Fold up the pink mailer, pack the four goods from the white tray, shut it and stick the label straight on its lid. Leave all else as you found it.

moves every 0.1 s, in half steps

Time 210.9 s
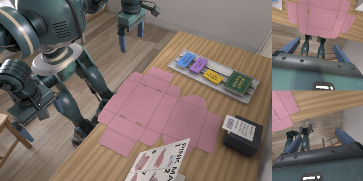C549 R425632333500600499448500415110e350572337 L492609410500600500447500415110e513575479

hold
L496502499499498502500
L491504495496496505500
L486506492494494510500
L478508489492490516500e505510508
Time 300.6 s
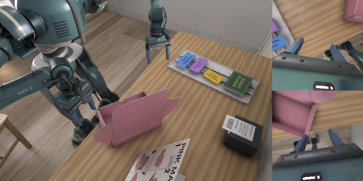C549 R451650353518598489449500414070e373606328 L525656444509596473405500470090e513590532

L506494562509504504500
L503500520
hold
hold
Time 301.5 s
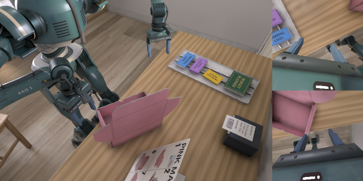C549 R451650353518598489448500414070e373606328 L526655452507597477404500472090e510590538

hold
hold
B500501498
B499504492
B499509482
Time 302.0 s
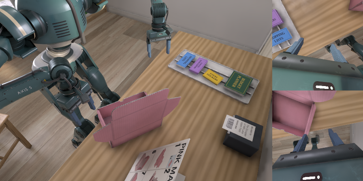C549 R450650353518598489448500415070e372606329 L526655451507597477404500473090e511590538

B498514472
B498519464
R500498500 B498522456
B498526448
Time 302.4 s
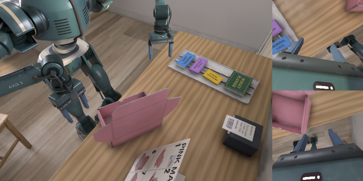C549 R441650355516598487439500421070e362606340 L528655445504597476401500483090e523590532

B498529442
B497532437
B497534433
B498535430
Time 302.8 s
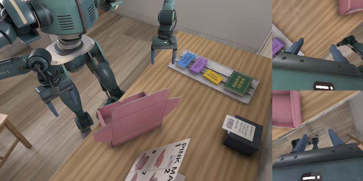C549 R427650362514598484425500434070e346606362 L529655433500597476400500503090e541590520

B498536428
B497536429
B497536429
B498535430
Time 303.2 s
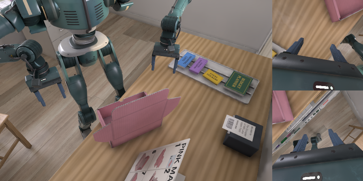C549 R413650373510598482412500453070e334606391 L528655419494597477403500525090e559590501

B498533434
B498531438
B498529444
B498525450
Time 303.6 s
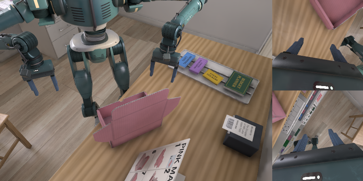C549 R403650384506598480404500471070e329606417 L525655408490597478410500543090e571590482

B498521457
B498517465
B498513474
B499509483
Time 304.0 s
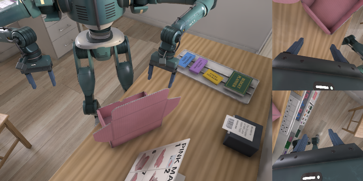C549 R398650392504598480402500482070e328606433 L522655401487597479415500553090e576590470

B500504492
hold
hold
hold
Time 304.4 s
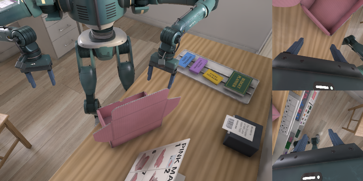C549 R398650392504598480401500483070e328606435 L521655400487597480416500554090e577590469

hold
hold
L543506510
L586510523503502499504
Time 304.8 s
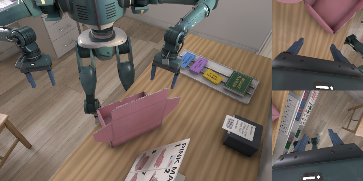C549 R397650392504598480401500483070e328606435 L528655402487597480416500554091e578591472

L601512528503504499500
L598512525503504499500
L598512523
L598512525503502497504
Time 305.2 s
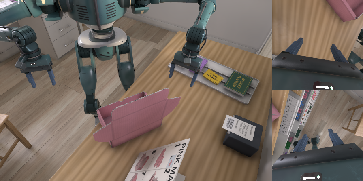C549 R398650392504598480401500483070e328606435 L550658408487598482417500556097e582594487

L599514526
L599514526503502499500
L599512526503502497500
L598512525501502496504
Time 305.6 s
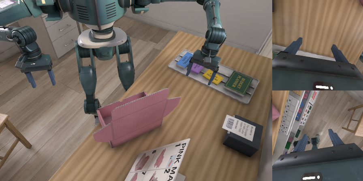C549 R398650392504598480401500483070e328606435 L572661413489598484418500558101e582596496

L598512525501502498500
L598512525503502499500
L599512526503502497500
L600512524501502496504
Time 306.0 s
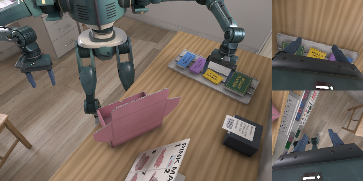C549 R398650392504598480401500483070e328606435 L594664419489598486419500559105e582596499

L598512525501502496500
L598512525503502497500
Re501500498 L598514525503502497500e500494468
L598512523503504499504
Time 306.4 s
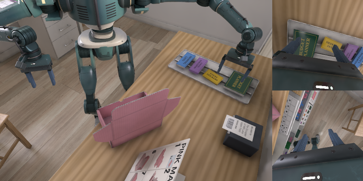C549 R398650392504598480401500483070e328606435 L617666425490599488421500561109e582596495

L595508522501502496500
L587512523501502496500
L559508514
L522504504
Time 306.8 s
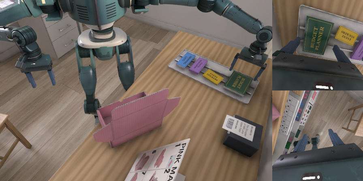C549 R398650392504598480401500483070e328606435 L632668428491599488422500562110e581598483

hold
hold
L499532497495500490500
L495562496489502483500
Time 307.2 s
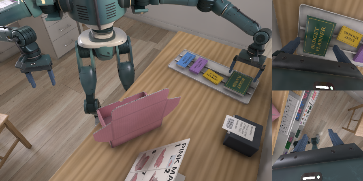C549 R398650392504598480401500483070e328606435 L632673428496599486422505562110e581598485

L494560498490502487500
L498542499
L504522495
L508508490
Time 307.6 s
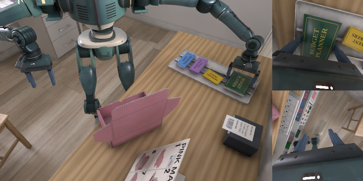C549 R398650392504598480401500483070e328606435 L632681427499599483423510562110e582601487

L507504494502500505500
L503506499507500509500
L502508501509500510500
L500508500509500510500
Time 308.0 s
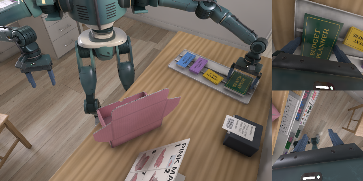C549 R398650392504598480401500483070e328606435 L632683427493599488422502563110e580604478

hold
L498502499
hold
L500500500500500500482
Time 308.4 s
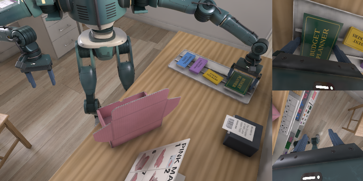C549 R398650392504598480401500483070e328606435 L632683427491599489422500563110e579606475

hold
hold
hold
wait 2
L499492502
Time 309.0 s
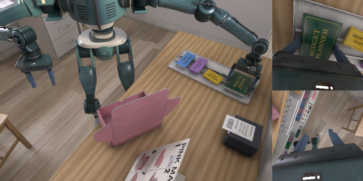C549 R398650392504598480401500483070e328606435 L632683427491599489422500563104e578606475

L497478503
L497458503
L499438502
L499444502
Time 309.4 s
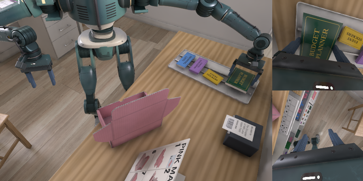C549 R398650392504598480401500483070e328606435 L632674427492599489422500563104e580601480

hold
L500496500
hold
hold
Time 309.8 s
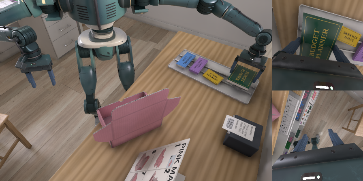C549 R398650392504598480401500483070e328606435 L632671427491599489422500563104e581599481

L460492487500502500500e507482531
L421488476500506500500e511476554
L407486474500506500500e508486550
L403484473499506502500e504494538
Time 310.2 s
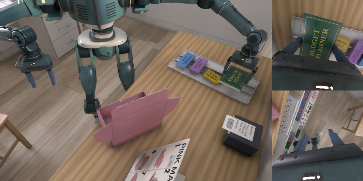C549 R398650392504598480401500483070e328606435 L618669423492599490424500565104e582596490

L400484470499506502500e503496525
L400484470499506502500e501496513
L402484470499508502500e500496504
L402484470500508500500e498496495
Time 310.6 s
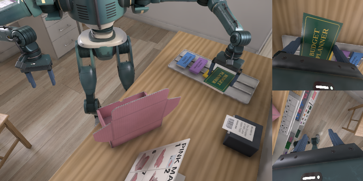C549 R398650392504598480401500483070e328606435 L596666417491599490428500569104e582595494

L402484470500506500500e497496486
L402484470501506503500e498496482
L401484472501506503500e496490473
L402484470500506500500
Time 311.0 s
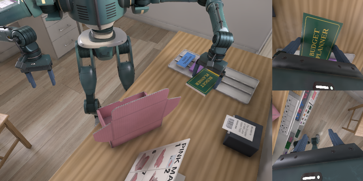C549 R398650392504598480401500483070e328606435 L574662410490599491431500572104e582594490

L403484469500508500500
L405488469499508502500
L404490467499508502500
L402492464500508500500
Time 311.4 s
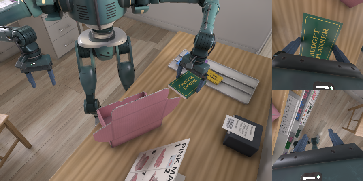C549 R398650392504598480401500483070e328606435 L552660403489599491435500576104e580592479

L405494458500508500500e478488429
L408498455500510500500e472484424
L409500452499510502500e467488425
L409500452499510502500e460494422
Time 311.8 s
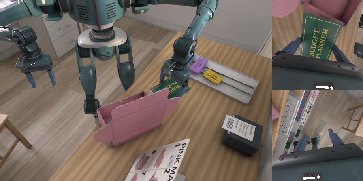C549 R398650392504598480401500483070e328606435 L531659393489599492441500580104e574589462

L409502452500510500500e453496422
L410504450498510499500e446496423
L410504450498510499500
L412502451500510500500
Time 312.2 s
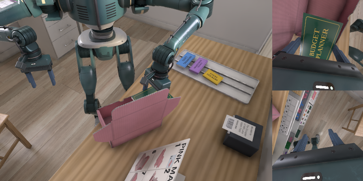C549 R398650392504598480401500483070e328606435 L511660383489599493447500585104e562589445

L410502450499510502500
L411508452499510502500
L428532459498508499500
L450562470498506499500e447530464
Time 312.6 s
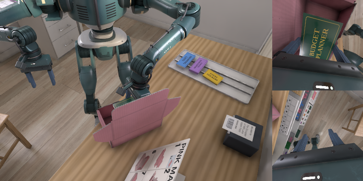C549 R398650392504598480401500483070e328606435 L492664372488599494453500588104e547592432

L475582482e462536477
L495590492
L503576497
L504550500
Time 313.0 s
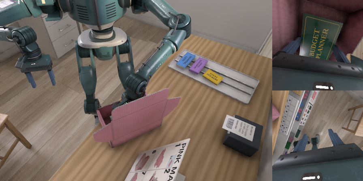C549 R398650392504598480401500483070e328606435 L489682370488599494454500589104e541602428

L502526501
L502510501500500500514
hold
hold
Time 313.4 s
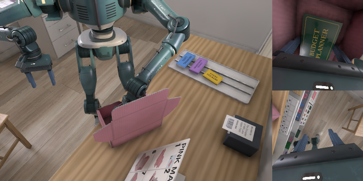C549 R398650392504598480401500483070e328606435 L489685370487599494454500589110e540604428

hold
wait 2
L499454502
L499408504e517446505
L505392510
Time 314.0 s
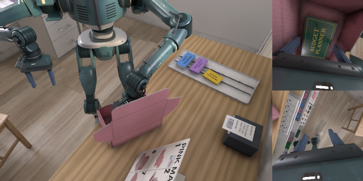C549 R398650392504598480401500483070e328607435 L489675370487599493454500589110e542598429

L515404523500498500497
L535442548500494500500
L555480573502492501500
L564500583502490501500e574484563
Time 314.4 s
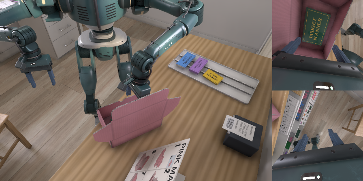C549 R398650392504598480401500483070e328607434 L496662380488599493451500587107e554590437

L566506584500490500494
L566508584500490500500
L566508584502490501500
L567508586503490499500
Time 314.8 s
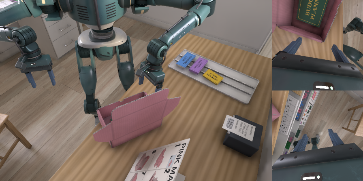C549 R398650392504598480401500483070e328606435 L511663399488599491444500583101e570589455

L567508586503490499494
L566508584502490501500
L566508584500490500500
L566506584500492500500
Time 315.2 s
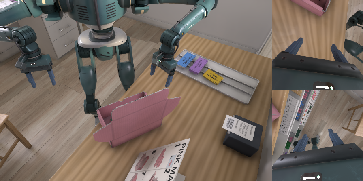C549 R398650392504598480401500483070e328606435 L526664418489599491438500578095e580592479

L566506584502492501494
L565508586503490499500
L565508586501490498500
L566508584500490500500
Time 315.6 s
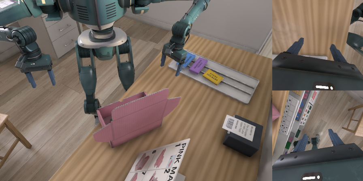C549 R398650392504598480401500483070e328606435 L541665437490599490432501574089e582597508

L566508584502490501495e467526629
L566506584503490499500e455530620
L564506583501490498500
L565508586500490500500
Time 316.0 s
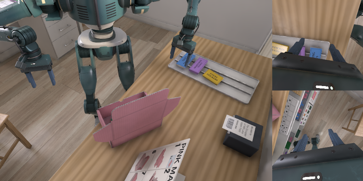C549 R398650392504598480401500483070e328606435 L555667455490599489427500568084e572603535

L567508586502490501494e436508593
L566506584502490501500e439506575
L560506577501490498500e443504559
L538504547501494498500
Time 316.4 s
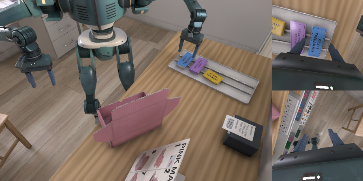C549 R398650392504598480401500483070e328606435 L570668474491599488422500563078e558605553

L513502516
hold
hold
hold
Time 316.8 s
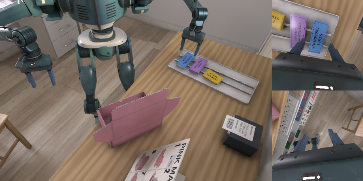C549 R398650392504598480401500483070e328606435 L571668476491599489422500562078e556604554

hold
L499500497
hold
hold
hold
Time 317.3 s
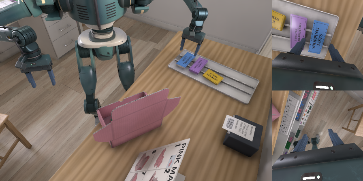C549 R398650392504598480401500483070e328606435 L571668476491599489422500562078e556604554

L498538499
L497574501500502500496e509510488
L499570502
L499548502
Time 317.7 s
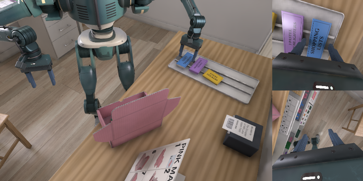C549 R398650392504598480401500483070e328606435 L571680476491599489422500563074e558606552

L499524502
hold
L500500500
L500500500500500500471
hold
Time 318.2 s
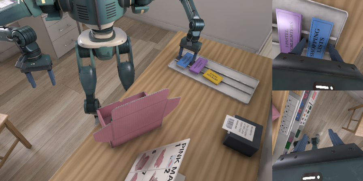C549 R398650392504598480401500483070e328606435 L571683476491599489422500563074e559606552

hold
hold
hold
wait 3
L500498500
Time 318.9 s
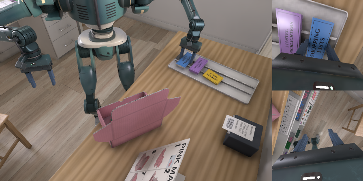C549 R398650392504598480401500483070e328606435 L571683476491599489422500563057e559606552

L500486500
L500470500
L501446498e493494508
L503434499e491500507
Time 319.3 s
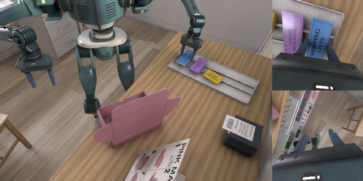C549 R398650392504598480401500483070e328606435 L571676476491599489422500563057e558605553

L501456498
L501486498
hold
hold
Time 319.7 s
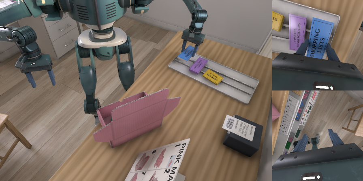C549 R398650392504598480401500483070e328606435 L571671475491599489422500563057e557605553

L491458490500508500500
L480424475500516500500e516492487
L459444450500514500500e535496464
L441480425500510500500e556494438
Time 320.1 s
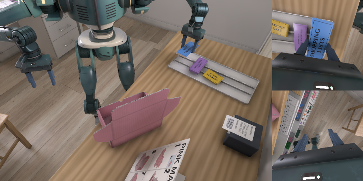C549 R398650392504598480401500483070e328606435 L566660470491599489427500569057e561603550

L435496414500510500500e566492412
L435500414500510500500e564494407
L433500414499508502500
L433500414499508502500
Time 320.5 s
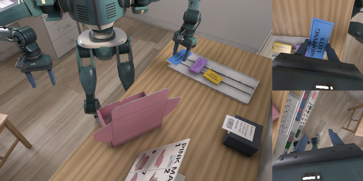C549 R398650392504598480401500483070e328606435 L552660451490599491432500574057e575601529

L432502416500508500500
L434502416500508500500
L435500414497508501500
L435500414497508501500
